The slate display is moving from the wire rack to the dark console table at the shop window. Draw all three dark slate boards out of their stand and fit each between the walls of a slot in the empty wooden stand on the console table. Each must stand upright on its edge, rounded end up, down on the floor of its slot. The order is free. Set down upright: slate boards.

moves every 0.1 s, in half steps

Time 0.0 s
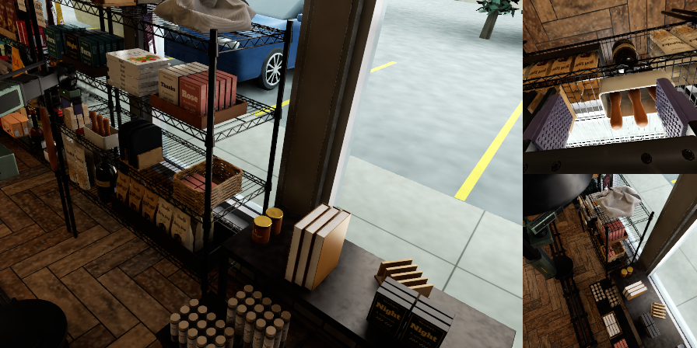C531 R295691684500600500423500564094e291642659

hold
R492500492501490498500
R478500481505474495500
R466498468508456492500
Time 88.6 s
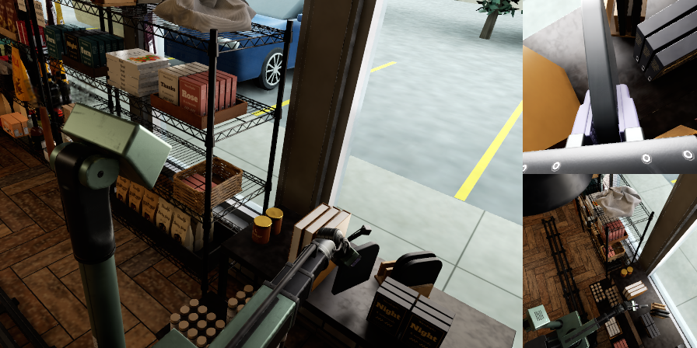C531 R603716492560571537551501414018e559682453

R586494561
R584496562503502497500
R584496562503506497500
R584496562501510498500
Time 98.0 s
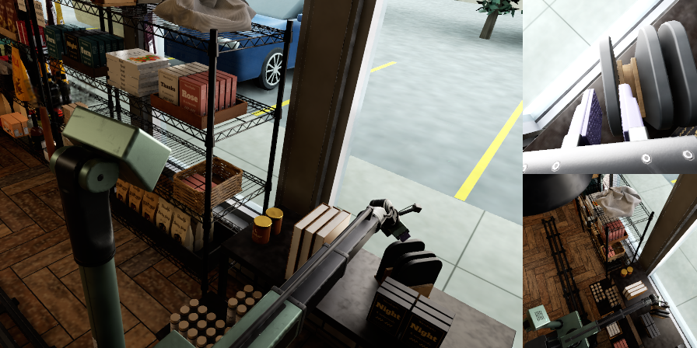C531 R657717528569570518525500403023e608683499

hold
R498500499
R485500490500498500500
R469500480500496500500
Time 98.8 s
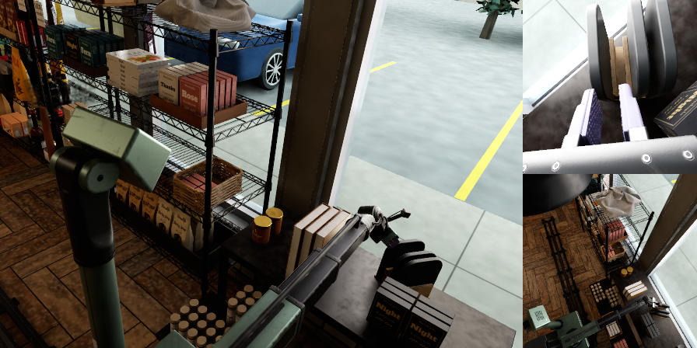C531 R642717517567570523532500405023e596683488

R444500458500492500500
R453500465500494500500
R463500473
R474500482500498500500
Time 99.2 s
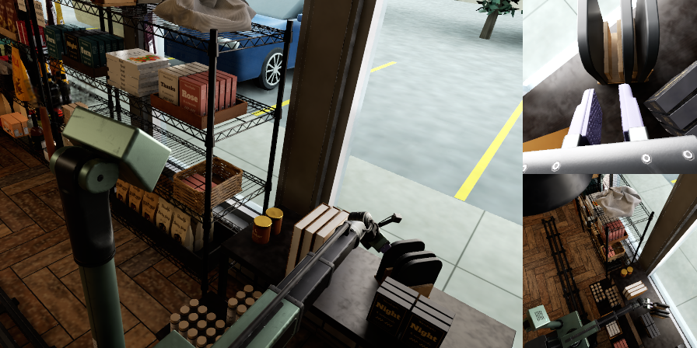C531 R633717510567570526535500406023e585683478

R487500491
hold
hold
hold
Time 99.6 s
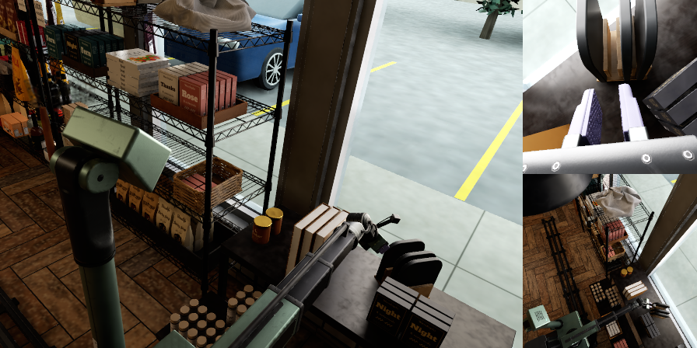C531 R631717509567570526536500407023e584683476

hold
hold
hold
hold
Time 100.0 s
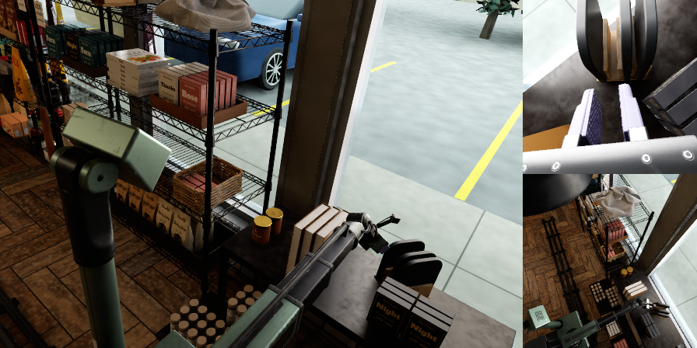C531 R631717509567570526536500407023e584683476

done
